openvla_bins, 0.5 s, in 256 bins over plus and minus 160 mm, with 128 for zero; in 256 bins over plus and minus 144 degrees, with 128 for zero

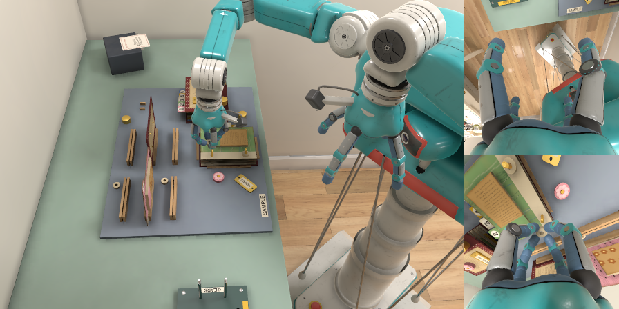R -59 -37 1079, -4 66 75, -95 21 -23, 15, tips 0 -15 123, 15 0 123, 0 14 123, -14 0 123. L 199 -1 656, -3 66 75, -65 -58 48, 126, tips 0 73 123, 73 0 123, 0 -73 123, -73 0 123. Base. Camera 883, 3 -66 -75

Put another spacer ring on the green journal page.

132 138 134 128 128 128 24 128 128 128 128 128 128 128 128 128 128 128 128 128 128 128 128 128 128 255 128 128 128 128 128 128 128 128 128 128 128 128 128 128 128
